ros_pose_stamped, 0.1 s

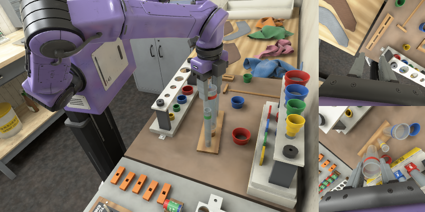R 499 -85 195, 0 0 -100, 62 79 0, 41. L 410 317 236, 0 1 -100, 22 -98 -1, 37. Base. Camera 579 -599 583, -35 70 -63, 93 32 -16
right_pose: {position: {x: 0.4993, y: -0.0854, z: 0.1952}, orientation: {x: 0.325, y: 0.946, z: 0.000, w: 0.001}}
right_gripper: {position: 0.0410}
left_pose: {position: {x: 0.4095, y: 0.3173, z: 0.2360}, orientation: {x: -0.994, y: -0.111, z: 0.002, w: 0.003}}
left_gripper: {position: 0.0372}
base: {forward: 0.0000, left: 0.0000, turn_left: 0.000}

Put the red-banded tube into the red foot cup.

right_pose: {position: {x: 0.4988, y: -0.0844, z: 0.2441}, orientation: {x: 0.325, y: 0.946, z: 0.000, w: 0.002}}
right_gripper: {position: 0.0350}
left_pose: {position: {x: 0.4097, y: 0.3173, z: 0.2360}, orientation: {x: -0.994, y: -0.111, z: 0.002, w: 0.003}}
base: {forward: 0.0001, left: 0.0000, turn_left: 0.000}
